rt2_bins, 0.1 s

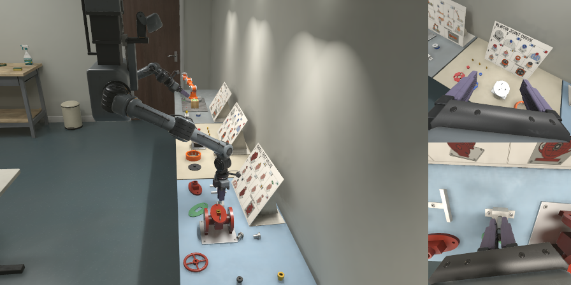R 543 -269 870, 0 0 -100, 25 -97 0, 12. L 393 545 1209, 72 26 -64, 34 -94 0, 94. Base. Camera 283 -1692 1856, 13 90 -42, 99 -13 3

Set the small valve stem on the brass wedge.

0 128 128 136 128 128 128 255 128 128 128 128 128 128 0 128 128 128
